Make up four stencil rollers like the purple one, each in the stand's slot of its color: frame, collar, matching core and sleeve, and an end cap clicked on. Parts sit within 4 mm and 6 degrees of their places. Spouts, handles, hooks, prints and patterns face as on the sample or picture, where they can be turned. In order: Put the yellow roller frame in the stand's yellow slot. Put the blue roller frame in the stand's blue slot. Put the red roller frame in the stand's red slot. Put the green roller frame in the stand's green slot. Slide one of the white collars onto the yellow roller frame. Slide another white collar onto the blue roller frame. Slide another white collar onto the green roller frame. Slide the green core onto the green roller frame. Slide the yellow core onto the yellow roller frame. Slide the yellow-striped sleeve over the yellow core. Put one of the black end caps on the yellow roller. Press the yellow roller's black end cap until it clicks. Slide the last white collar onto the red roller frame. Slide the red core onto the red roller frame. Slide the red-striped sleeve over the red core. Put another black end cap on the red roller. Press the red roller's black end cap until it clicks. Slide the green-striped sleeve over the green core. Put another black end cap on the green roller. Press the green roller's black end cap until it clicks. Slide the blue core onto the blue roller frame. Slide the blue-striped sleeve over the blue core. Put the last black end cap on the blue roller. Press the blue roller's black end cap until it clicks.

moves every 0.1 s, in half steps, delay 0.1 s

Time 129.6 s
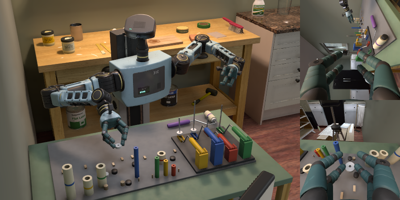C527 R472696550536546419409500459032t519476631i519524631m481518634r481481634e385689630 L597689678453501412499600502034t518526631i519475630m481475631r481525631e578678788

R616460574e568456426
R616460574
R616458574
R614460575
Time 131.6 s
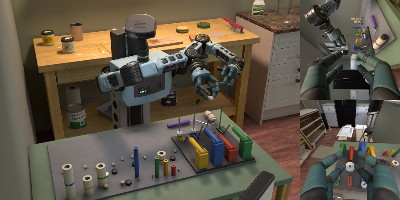C527 R570675611536546419409499459032t519476631i519524631m481518634r481481634e479657619 L597690678453501412499600502034t518526631i519475630m481475631r481525631e578678788

R577548551
R550554533
R525550517
R508534507
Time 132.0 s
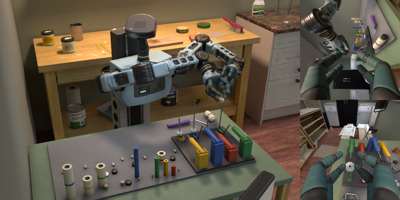C527 R582683619536546419409500459032t519476631i519524631m481518634r481481634e492660630 L597690678453501412499600501034t518526631i519475630m481475631r481525631e578678788

hold
hold
hold
hold
hold
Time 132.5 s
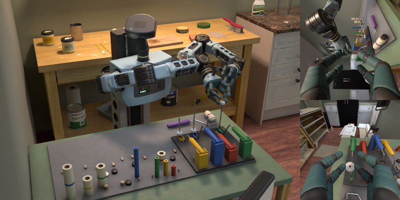C527 R583687619537545419409500458032t519476631i519524631m481518634r481481634e494662630 L597689678453501412499600501034t518526631i519475630m481475631r481525631e578678788

hold
R496498500
R494498499
hold
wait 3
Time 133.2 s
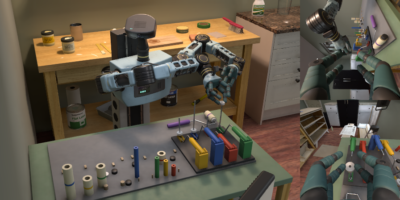C527 R582686619537546419409500458032t519476631i519524631m481518634r481481634e493662629 L597689678453501412499600501034t518526631i519475630m481475631r481525631e578678788

R497502501
R498506499
R498510499
R498512499
R497510501
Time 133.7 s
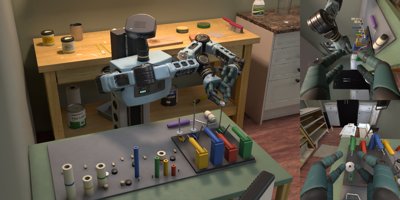C527 R583688619537545419409500458032t519476631i519524631m481518634r481481634e493663629 L597689678453501412499600501034t518526631i519475630m481475631r481525631e578678788

hold
hold
hold
R496512500
R496526500
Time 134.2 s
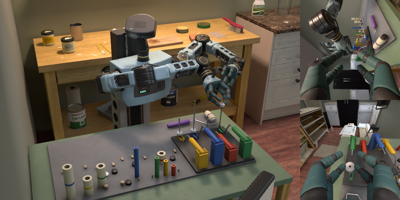C527 R583689619537545419409500458032t519476631i519524631m481518634r481481634e494663629 L597689678453501412499600501034t518526631i519475630m481475631r481525631e578678788

R496542500
R496554500
R494564499
R494568499
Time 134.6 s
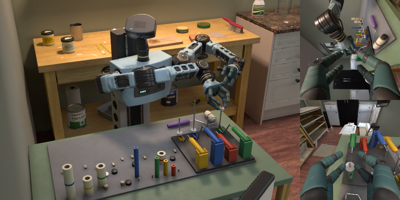C527 R582695619537545419409500458032t519476631i519524631m481518634r481481634e494665628 L597689678453501412499600501034t518526631i519475630m481475631r481525631e578678788

R494570499
R494568499500500500500
R496564500
R496558500
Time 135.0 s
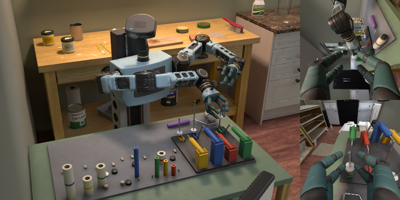C527 R582706618537545419409500458032t519476631i519524631m481518634r481481634e495670627 L597689678453501412499600501034t518526631i519475630m481475631r481525631e578678788

R496544500
R496534500
hold
hold
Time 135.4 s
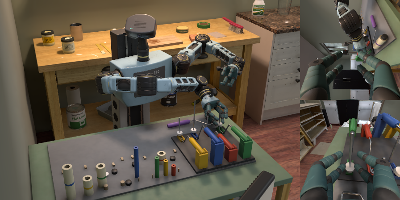C527 R582715618537545419409500458032t519476631i519524631m481518634r481481634e496674626 L597690678453501412499600501034t518526631i519475630m481475631r481525631e578678788

hold
R497500501
hold
hold
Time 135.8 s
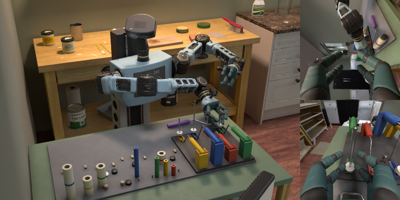C527 R582716618537545419409500458032t519476631i519524631m481518634r481481634e496674626 L597689678453501412499600501034t518526631i519475630m481475631r481525631e578678788

R497498501m500495499r500505499
R497496501m500501500r500500501
R497492501t500498500i500502500m500502500r500498500
R497484501t500495500i500505500m500504499r500496499
